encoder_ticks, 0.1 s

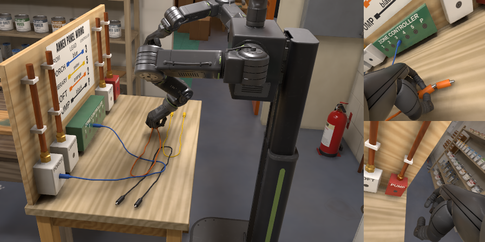R joints 133 78 -131 130 -120 74 -92, 463 -328 242, 6 10 -99, 86 -50 0, 12, tips 14 22 90, 14 57 92, 5 36 62, -8 33 56, -18 33 50. L joints 90 -1 -130 112 -135 81 -26, 397 -32 20, 4 -12 -99, -93 -36 0, 3, tips 15 -28 91, 15 -48 92, 5 -38 53, -8 -35 48, -18 -35 44. Torso joints 792. Base. Camera 196 1214 735, 6 -88 -47, -99 -10 4
3559,2936,556,3529,686,2893,1000,12,14,22,90,14,57,92,5,36,62,-8,33,56,-18,33,50,3074,2037,571,3321,507,2968,1749,3,15,-28,91,15,-48,92,5,-38,53,-8,-35,48,-18,-35,44,792,0,0,2048

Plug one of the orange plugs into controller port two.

3556,2936,554,3529,681,2890,1003,12,14,22,90,14,58,92,5,36,62,-8,33,56,-18,33,50,3123,2061,608,3342,599,2979,1791,0,18,-47,79,20,-30,79,5,-38,53,-8,-36,48,-18,-35,44,795,0,0,2048
